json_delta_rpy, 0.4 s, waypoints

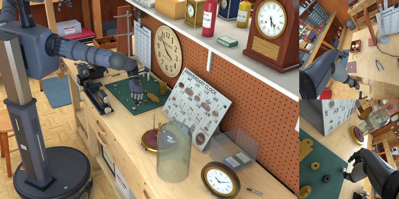R 263 -551 63, -17 11 -98, -55 -84 0, 23, tips 15 21 124, 15 73 125, 6 44 74, -10 40 66, -22 39 60. L 540 175 456, 0 0 -100, -100 0 0, 96, tips 15 12 123, 21 -106 124, 4 -106 125, -13 -107 122, -28 -104 102. Base. Camera -1114 -1381 1111, 74 40 -54, 48 -88 0

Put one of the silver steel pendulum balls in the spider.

{"right": {"position": {"x": -11.0, "y": 7.8, "z": -40.1}, "rotation": {"roll": 9.3, "pitch": 13.3, "yaw": 1.4}, "thumb": {"thumb_x": 0.1, "thumb_y": -0.1, "thumb_z": 0.0}, "index": {"index_x": -0.2, "index_y": -0.4, "index_z": 0.1}, "middle": {"middle_x": -0.1, "middle_y": 0.4, "middle_z": -0.3}, "ring": {"ring_x": 0.6, "ring_y": 0.1, "ring_z": -0.3}, "little": {"little_x": 0.2, "little_y": -0.1, "little_z": 0.0}}, "left": {"position": {"x": 0.1, "y": 0.0, "z": 0.0}}}
